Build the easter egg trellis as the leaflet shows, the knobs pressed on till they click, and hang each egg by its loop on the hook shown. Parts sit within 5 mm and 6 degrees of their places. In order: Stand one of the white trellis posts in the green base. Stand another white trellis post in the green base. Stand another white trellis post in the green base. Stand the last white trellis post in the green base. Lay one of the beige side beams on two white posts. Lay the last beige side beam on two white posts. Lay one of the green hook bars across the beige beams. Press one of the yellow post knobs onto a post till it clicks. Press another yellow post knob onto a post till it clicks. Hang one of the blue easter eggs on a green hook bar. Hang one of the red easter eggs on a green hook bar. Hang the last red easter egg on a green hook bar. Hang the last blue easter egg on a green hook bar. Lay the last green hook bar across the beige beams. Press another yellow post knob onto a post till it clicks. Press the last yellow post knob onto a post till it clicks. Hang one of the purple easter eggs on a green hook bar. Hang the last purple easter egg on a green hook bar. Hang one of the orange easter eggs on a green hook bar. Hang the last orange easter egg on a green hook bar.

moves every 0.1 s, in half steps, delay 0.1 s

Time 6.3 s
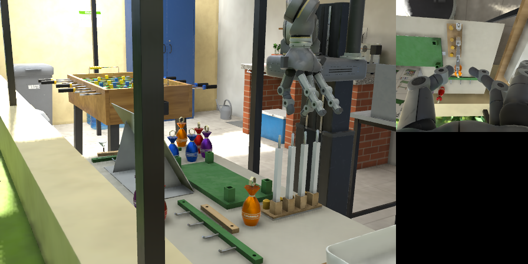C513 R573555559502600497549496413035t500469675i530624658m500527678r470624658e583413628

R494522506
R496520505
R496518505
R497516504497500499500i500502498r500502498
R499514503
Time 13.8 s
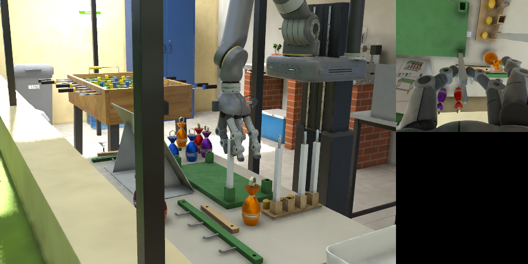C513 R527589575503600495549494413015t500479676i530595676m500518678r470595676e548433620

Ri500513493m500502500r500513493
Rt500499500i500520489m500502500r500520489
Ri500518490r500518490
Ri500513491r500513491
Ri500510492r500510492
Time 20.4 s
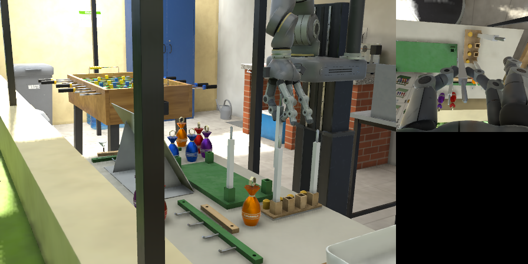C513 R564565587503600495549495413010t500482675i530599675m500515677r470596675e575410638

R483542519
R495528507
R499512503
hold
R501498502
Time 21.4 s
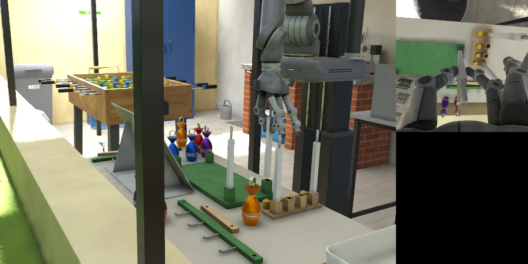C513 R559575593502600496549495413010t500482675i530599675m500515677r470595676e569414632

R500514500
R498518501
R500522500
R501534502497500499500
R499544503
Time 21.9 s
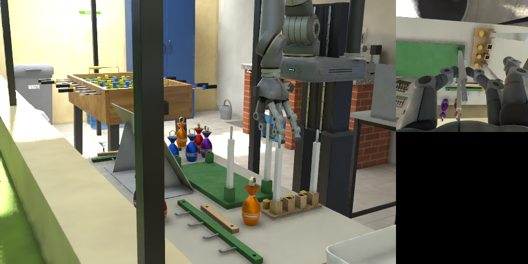C513 R559580592502600496549495413010t500482675i530599675m500515677r470595676e567417628

R497542504
R498532501
R500516500
hold
hold
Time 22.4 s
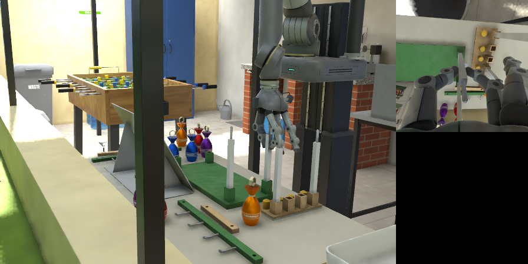C513 R559588593503600495549494413010t500482675i530599675m500515677r470595676e563424621

R500502500
Rt500508497m500487495
Rt500503499m500495498
Rt500499500m500501500
Rt500498500m500502500
Rt500498500
hold
Rt500499500
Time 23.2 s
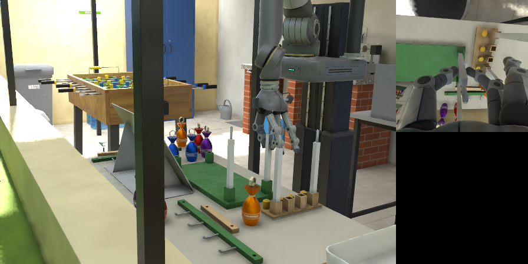C513 R559589593503600495549494413015t500479675i530599675m500518677r470595676e563424621

R500500500
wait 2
R500478500t500496500i500502499m500504500r500502499
R500456500t500491501i500513492m500510501r500514493
R501444502t500491501i500515491m500510501r500520489
R499440503i500514491r500519488
R500432500t500496500i500511492m500504500r500515489e529458557
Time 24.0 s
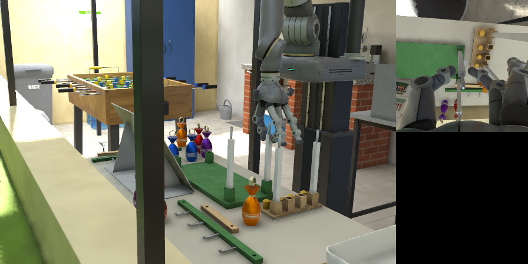C513 R559581593502600495549494413029t500473675i530609669m500525678r470607670e565418628

R504426498m500502500r500510492e537458559
R514418492i500505495r500507494e545460562
R525416484i500505495e553464562
R545424473e553474546
R562440464i500505496r500501499
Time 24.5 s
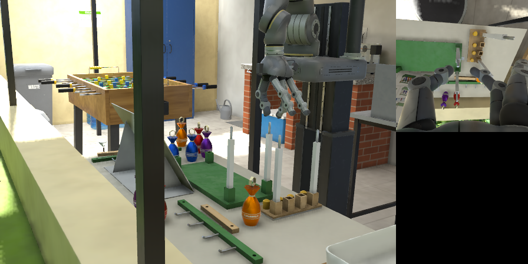C513 R562559591502600494549494413037t500469676i530618663m500529678r470623658e577407645

R575464454
R580486451502500499500i500505496
R582506450i500504496
R579522452
R564540463
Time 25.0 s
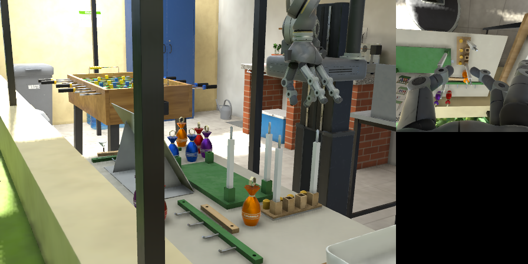C513 R582551579502600495549495413037t500469676i530623659m500529678r470624657e586405644

R545552473
R524550485
R509536495
R502518499
R501504502500500500500
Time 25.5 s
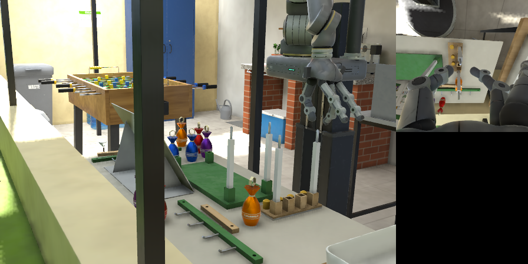C513 R593563573502600496549495413037t500469676i530625657m500529678r470624657e586411630

hold
hold
R498522501500498500500
R498546501
R497562499
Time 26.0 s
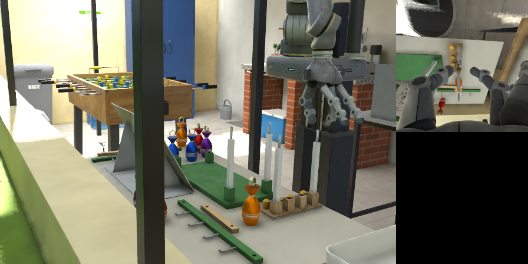C513 R593565573502600496550495413037t500469676i530625657m500529678r470624657e585413628

R498568501498498501500
R499572503
R501568502
R500556500
R500540500
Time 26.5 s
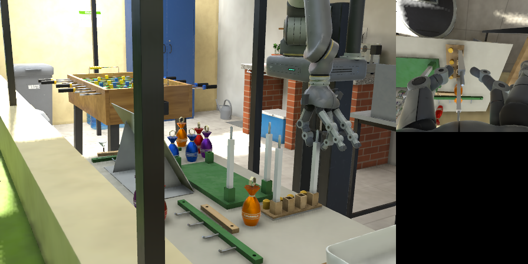C513 R593584573502600496550495414037t500469676i530625657m500529678r470624657e585423612

R501520502
hold
hold
hold
Rt500503500m500497500
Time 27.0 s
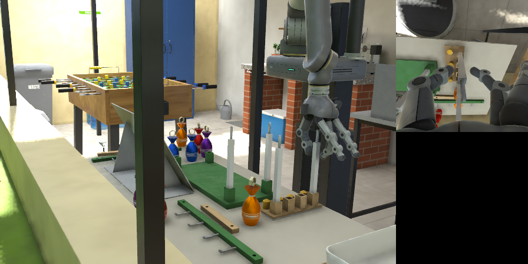C513 R593589573502600496550495414037t500469676i530625657m500529678r470624657e586427608

Rt500511500m500489500
Rt500511500m500489500
Rt500511500m500489500
Rt500501500i500500501m500498500
Rt500505498i500496504m500491497r500497503
Rt500510496i500493506m500484493r500494505
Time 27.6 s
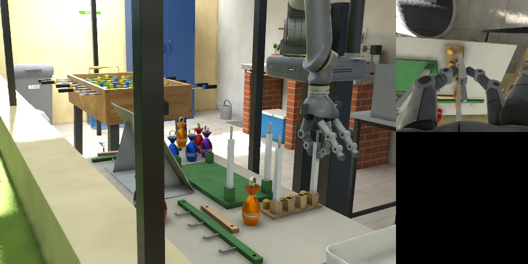C513 R593589573502600496550495414014t500480676i530625656m500518678r470624657e586427608

Rt500514495i500491508m500480492r500493506
R500496500i500491507m500483493r500492506
R500478500i500493505r500492506
R498456501t500511496i500494504r500492506
R496440502i500494504m500482493r500492505
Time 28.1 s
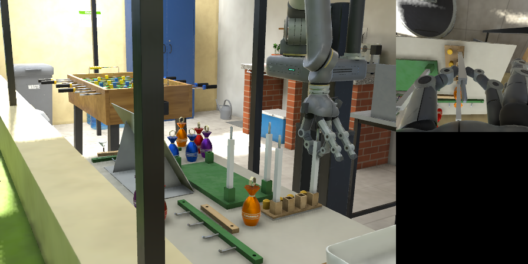C513 R593588573502600496551495414010t500482675i530612667m500515677r470615665e586426609

R495432507i500493504r500492505
R480426522r500492505
R462424539i500495503r500492505
R451426552i500495503r500492504
R445428558
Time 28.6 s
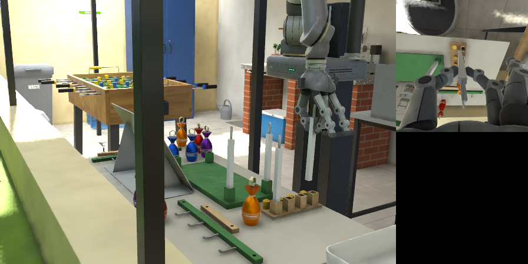C513 R589568577502600495551495414010t500481675i530604672m500515677r470603673e583413628

R441432560r500495502
R441436562
R439440563
R434444563502502499500
R433448564
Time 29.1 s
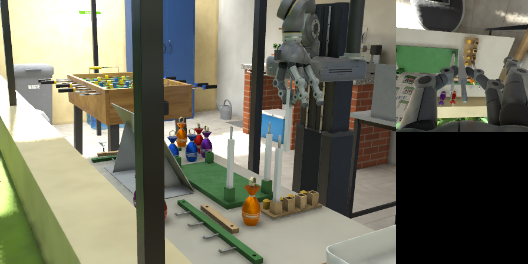C513 R573550594502600495551494414010t500481675i530600675m500515677r470596676e587402656

R429454566
R426464568
R422472570
R421484573
R423498576503502501500
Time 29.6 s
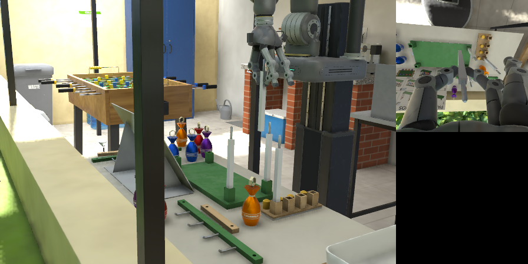C513 R553538613503600494550494414010t500481675i530600675m500515677r470596676e597400670

R424510578
R429520578
R435530581
R439536584
R446542584
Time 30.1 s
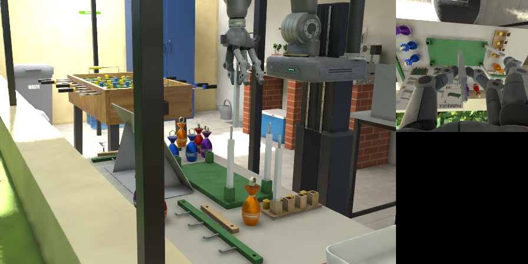C513 R533541634503600495550494413010t500481675i530600675m500515677r470596676e590400670

R451546586503502501500
R454550587
R458554585
R462560585
R465562581
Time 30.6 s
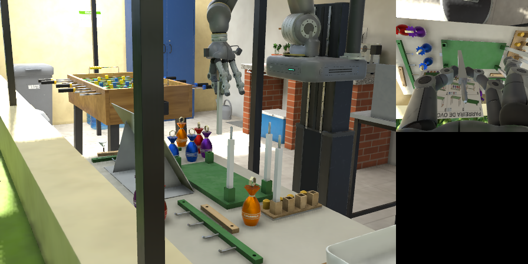C513 R520554657504600495549494413010t500481675i530600675m500515677r470596676e572403669

R471566571
R478566560e421536514
R485554540
R493540520
R498520508
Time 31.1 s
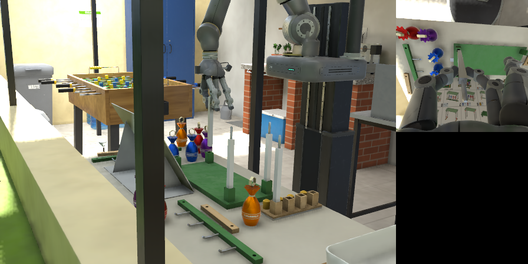C513 R513571675503600495549494413010t500481675i530600675m500515677r470595676e551412673

R501506502
hold
hold
R501502497500498500500
R503506496500496500500
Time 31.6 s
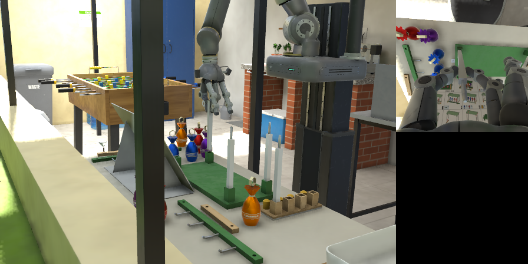C513 R513574676503600496549495413010t500481675i530600675m500515677r470595676e548414674

R501510497
R500514500
R500518500
R500522500
R498534501498500501500
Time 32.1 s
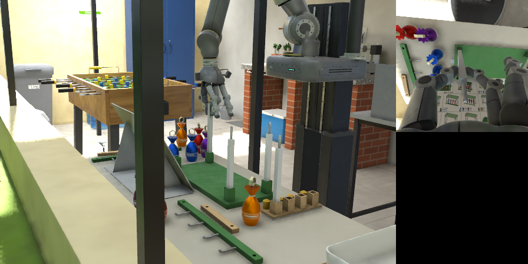C513 R513577675503600496550495414010t500481675i530600675m500515677r470595676e545416674

R499544503497500499500
R500542504
R499534503
R500518500
R500504500498500501500
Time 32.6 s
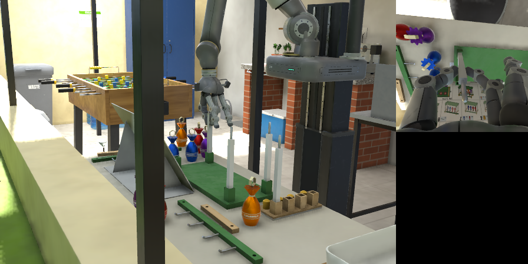C513 R513588676504600495550494414010t500481675i530600675m500515677r470595676e535423678

hold
hold
Rt500509497m500487495
Rt500503499m500495498
Rt500499500m500501500
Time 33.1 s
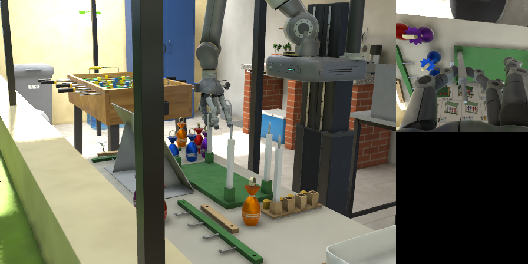C513 R513588676503600494550493414010t500481675i530600675m500515677r470595676e535423679

Rt500498500m500502500
Rt500497500m500502500
hold
Rt500498500
Rt500499500i500507496m500502500r500508496
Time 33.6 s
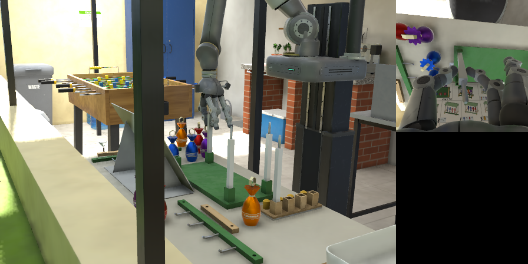C513 R513589676503600494550493414016t500478675i530600675m500518677r470595676e534424679

R500500500t500499500i500514491m500503500r500516491
Ri500518488r500517490
Rt500499501i500516488r500516489
Ri500511491m500501501r500512491
Ri500507494r500509493
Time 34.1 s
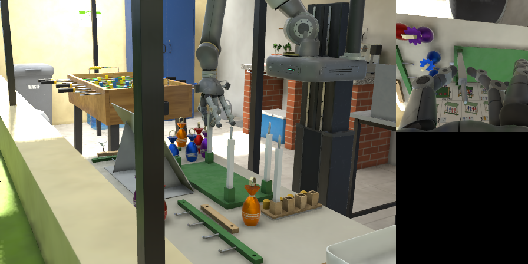C513 R513589676503600494550493414021t500477676i530620661m500521678r470617663e534424679

R500496500t500495500m500505500r500506496
R500478500t500492500m500508500r500504497
R500456500r500502498
R500440500t500495500r500501499
R502434499502500499500e563456474
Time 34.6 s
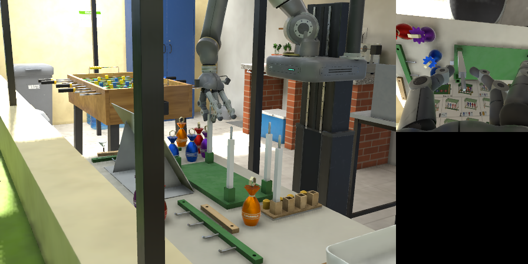C513 R513582676503600494550493414035t500470676i530625657m500529678r470623658e539420678

R502426499502502499500e571456472
R502418492500504500500
R507412480500510500500
R516410466501516497500
R520418446501524497500
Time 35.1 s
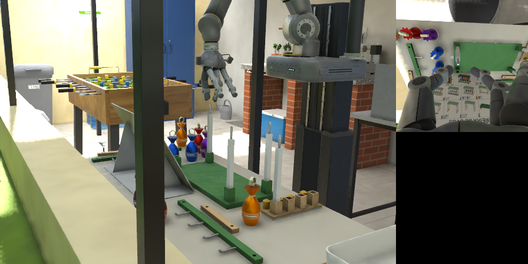C513 R514559673502600494545494411038t500468676i530624657m500529678r470624657e561407673

R527432428502532499500
R532450416502536499500
R535466410499538498500
R537480405499538498500
R537492402499538498500
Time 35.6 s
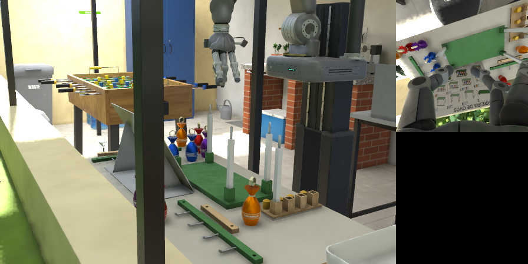C513 R522544651500600495514495401038t500468676i530624657m500529678r470624657e584401671

R537500402499540498500
R537506402499540498500
R537512402497538499500
R537516402498538501500
R537516402498540501500
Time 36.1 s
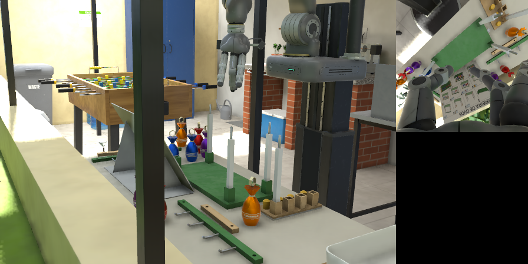C513 R533546624499600496476496403038t500468676i530624657m500530678r470624657e585401666

R538518404497540499500
R538518404497538499500
R537518402497538499500
R537518402497540499500
R538520404499540498500
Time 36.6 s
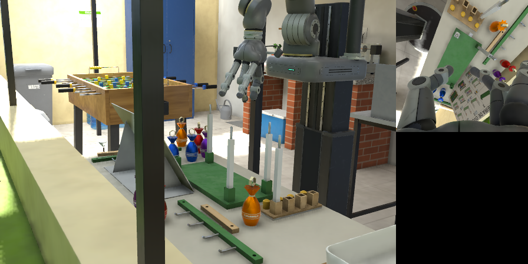C513 R543550597497600497442496419038t500468676i530624657m500530678r470624657e579404653

R538520404499538498500
R537520405498536501500
R538522406498532501500
R537524409498526501500
R534526413497518499500
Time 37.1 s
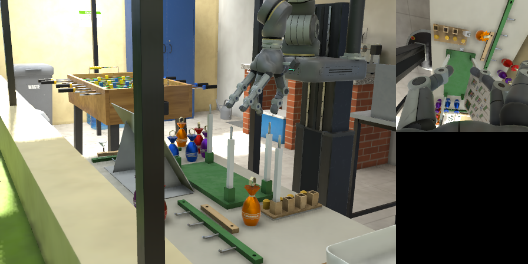C513 R554556570497600498417496444038t500468676i530624657m500530678r470624657e578411633

R530528422497512499500
R520526446498506501500
R512522468498502501500
R505512488
hold
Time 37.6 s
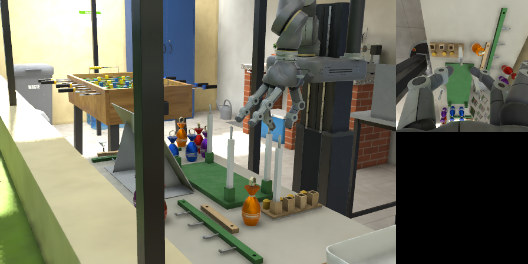C513 R560563554496600499413496451038t500468676i530624657m500530678r470624657e580420618

hold
hold
R500522500
R500544500
R500560500
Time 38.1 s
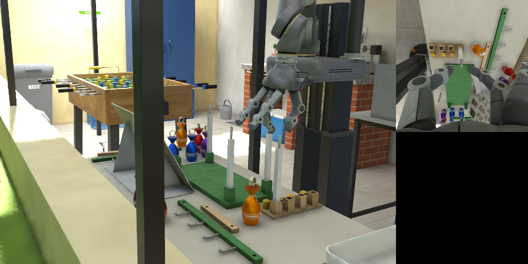C513 R560567555496600498413496451038t500468676i530624657m500530678r470624657e579421617

R500568500
R501572502
R500570500
R500556500
R501540502
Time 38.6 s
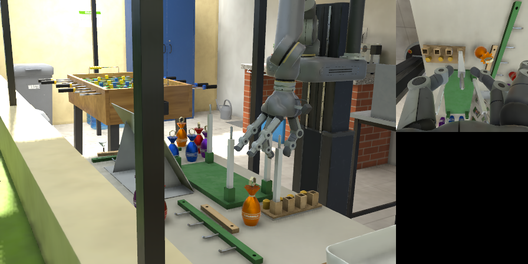C513 R560587554497600498413496451038t500468676i530624657m500530678r470624657e576433605

R499520503
hold
hold
hold
Rt500505500m500495500
Rt500512500m500488500
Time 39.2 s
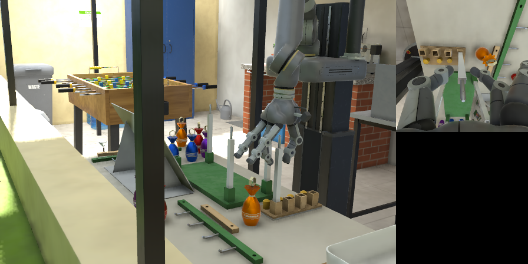C513 R560589554496600498413496451038t500468676i530624657m500530678r470624657e576435603

Rt500512500m500488500
hold
Rt500505499i500499500m500493498r500499501
Rt500503500i500500499m500496500r500501500
Rt500504499i500500499m500495498r500499500
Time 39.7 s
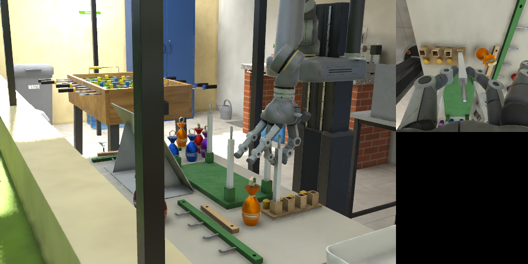C513 R560589554496600498413496451014t500480676i530624658m500517678r470624657e576435603

Rt500509497i500496503m500488495r500496504
Rt500513494i500495504m500480491r500492506
Rt500513494i500493505r500492506
R500496500t500513495i500492506m500480492r500492506
R500478500i500493505r500492505
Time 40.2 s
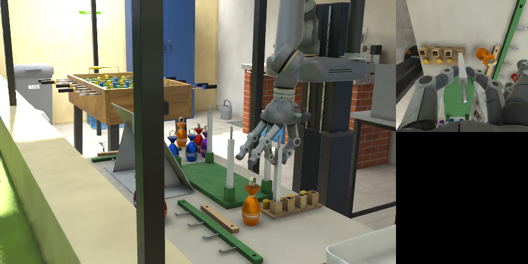C513 R560589554496600498413496451010t500482675i530619661m500516678r470616664e576435603

R500458500i500493505r500492505
R501444502i500493505r500492505
R497434504i500493504r500492505
R488426516500504500500i500493504r500492505
R476422531500508500500i500494504r500494503
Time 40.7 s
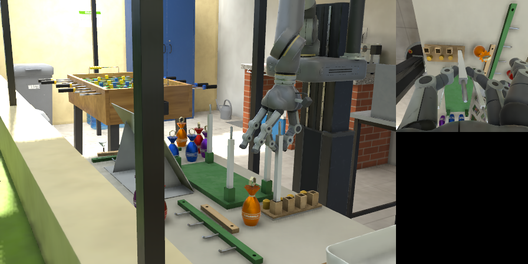C513 R560578555496600497413495451010t500482675i530608669m500515678r470604672e577427610

R460432552502516499500
R447448566502524499500i500495503r500498501
R440468574502532499500i500493504r500497501
R439482579502538499500
R438492582500540500500i500495503
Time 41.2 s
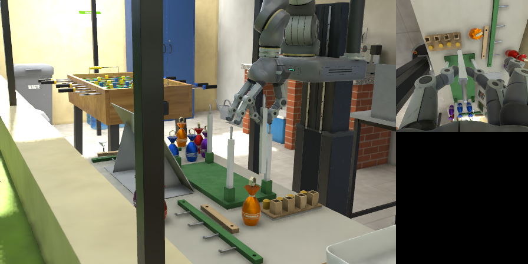C513 R548561569496600498405495468010t500482675i530600674m500515678r470598675e577415627

R438498582500542500500
R435502581500542500500
R438504582503540501500
R438506582503540501500
R437506580500542500500
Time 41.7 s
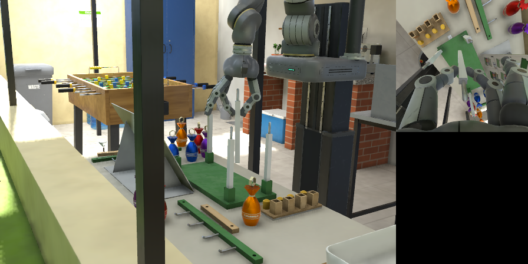C513 R531561592496600500400496507010t500482675i530595677m500515678r470595676e573412635

R437508580500542500500
R438510582501540502500
R439510579501540502500
R439510579501542502500
R435510581500542500500
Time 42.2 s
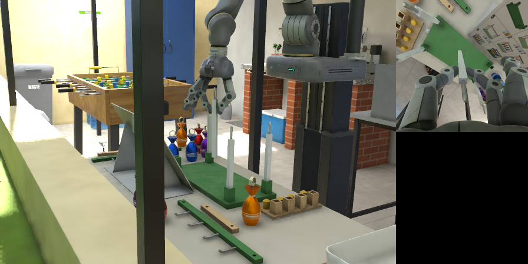C513 R513563615496600501411496546010t500482675i530595677m500515678r470595676e565412640

R438512582500540500500
R438514582501540502500
R439514579503540501500
R439516579503534501500
R439518579501528502500
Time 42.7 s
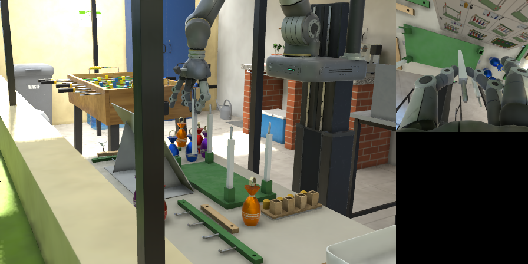C513 R496567638497600503436496577010t500482675i530595677m500515678r470595676e553417643

R443520575498522501500
R451520565500514500500
R464520547501506502500
R478518526
R491510512
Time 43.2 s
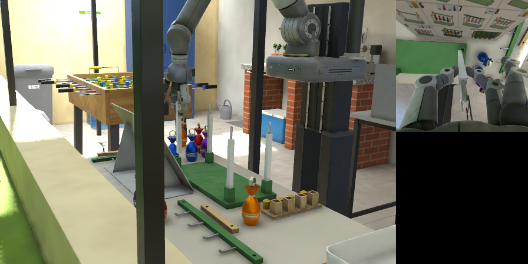C513 R481573656498600504451496587010t500482675i530595677m500515678r470595676e540423649

hold
hold
hold
R501504502
R499510503
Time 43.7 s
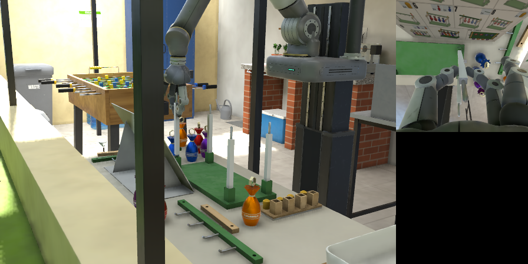C513 R480574658497600504451495587010t500482675i530595677m500515678r470595676e539424649

R501516502
R500520500
R502534499
R501546497503500501500
R502548495
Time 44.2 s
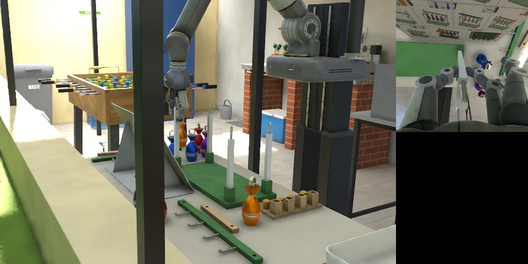C513 R480580658497600504451495587010t500482675i530595677m500515678r470595676e535428649

R501540493503500501500
R501522497
hold
hold
hold
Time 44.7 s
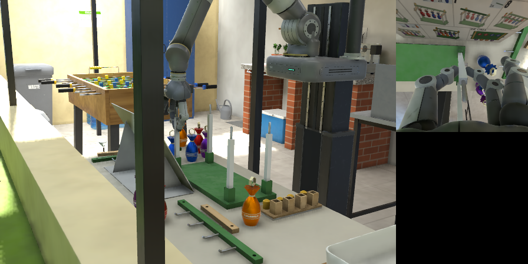C513 R480588657497600506451493587010t500482675i530595677m500515678r470595676e531433646

R500502500m500486494r500499501
Rt500500502i500499500m500493499
Rt500473509i500498501m500516505r500497501
Rt500443506i500497501m500550506r500496501
Rt500436500i500497501m500559503
Rt500451494m500546498r500498501
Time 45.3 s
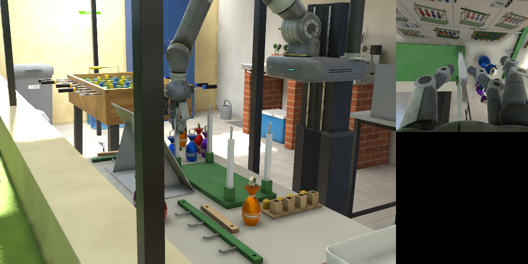C513 R481588657497600506451493587050t500460684i530593677m500533684r470592677e530433646

Rt500472492m500525495
Rt500486494m500520494
Rt500491496
R500496500t500499498i500495500m500502498r500496500
R498476501t500510499i500488500m500490499r500488500
